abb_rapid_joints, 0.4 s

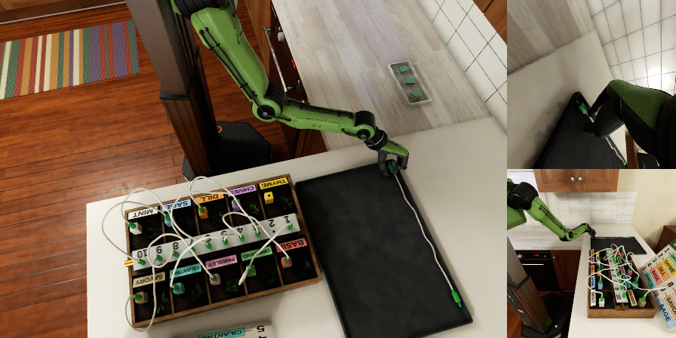R joints 27 16 63 -42 -27, 653 -370 944, 17 -52 -84, 96 26 4, 6, tips 15 31 124, 16 61 125, 6 44 74, -10 40 66. Torso joints 876. Base. Camera 265 -861 1934, -6 43 -90, 100 8 -2
MoveAbsJ [26.5,16.1,62.6,-41.8,-27.0], vmax, fine, tool0;
g_MoveTo 5.9;
Set_thumb [15.0,31.3,124.3];
Set_index [15.8,60.9,125.1];
Set_middle [6.2,43.6,74.3];
Set_ring [-10.2,40.3,65.9];
Set_torso [875.5];
Set_base [0.0,0.0,0.0];

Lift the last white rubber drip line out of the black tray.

MoveAbsJ [30.2,15.1,56.2,-40.6,-25.9], vmax, fine, tool0;
g_MoveTo 5.8;
Set_index [15.7,61.2,125.3];
Set_middle [6.4,43.6,74.8];
Set_ring [-10.2,40.3,66.0];
